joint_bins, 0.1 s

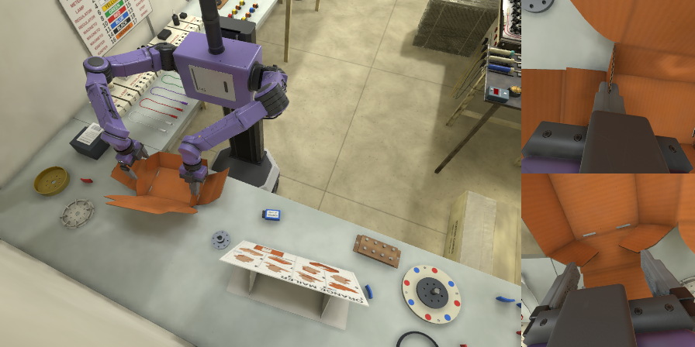R joints 108 37 73 90 -42 -103 -13, 540 -163 117, -2 0 -100, 100 8 -2, 94. L joints 125 21 48 102 -67 -62 96, 550 87 72, 36 2 -93, 8 -100 1, 3. Torso joints 714. Base. Camera 967 559 1105, -48 -21 -85, -35 94 -3

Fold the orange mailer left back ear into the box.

128 128 128 128 128 128 128 255 128 128 128 128 128 128 128 14 128 128 128 128
